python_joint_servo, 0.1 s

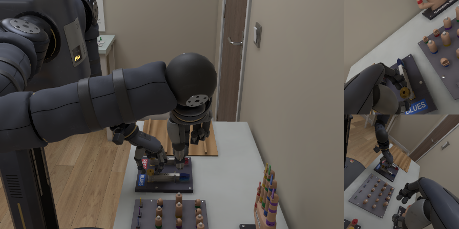R joints 65 79 -53 92 122 -93 -73, 432 -400 333, 0 0 -100, 0 100 0, 30, tips 15 25 124, 24 69 126, 6 70 126, -10 40 66, -22 39 59. L joints 1 0 -62 110 -34 -95 64, 328 -54 47, 0 0 -100, -99 -16 0, 28, tips 15 -25 124, 24 -68 126, 6 -68 125, -10 -40 66, -22 -39 59. Torso joints 770. Camera 449 -951 699, -5 89 -45, 100 6 0
right.servo_j([1.130, 1.377, -0.922, 1.613, 2.130, -1.628, -1.281])
right.gripper.move(0.030)
right.move_thumb(0.015, 0.025, 0.124)
right.move_index(0.024, 0.069, 0.126)
right.move_middle(0.006, 0.070, 0.126)
right.move_ring(-0.010, 0.040, 0.066)
right.move_little(-0.022, 0.039, 0.059)
left.servo_j([0.019, 0.007, -1.089, 1.916, -0.591, -1.666, 1.116])
left.gripper.move(0.028)
left.move_thumb(0.015, -0.025, 0.124)
left.move_index(0.024, -0.068, 0.126)
left.move_middle(0.006, -0.068, 0.125)
left.move_ring(-0.010, -0.040, 0.066)
left.move_little(-0.022, -0.039, 0.059)
torso.move(0.770)

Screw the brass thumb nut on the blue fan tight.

right.servo_j([1.131, 1.376, -0.922, 1.614, 2.129, -1.628, -1.280])
right.move_index(0.024, 0.069, 0.125)
right.move_middle(0.006, 0.069, 0.125)
right.move_little(-0.021, 0.039, 0.059)
left.servo_j([0.020, 0.007, -1.089, 1.916, -0.589, -1.666, 1.114])
left.gripper.move(0.017)
left.move_thumb(0.015, -0.030, 0.124)
left.move_index(0.024, -0.062, 0.126)
left.move_middle(0.006, -0.064, 0.126)
left.move_little(-0.021, -0.039, 0.059)
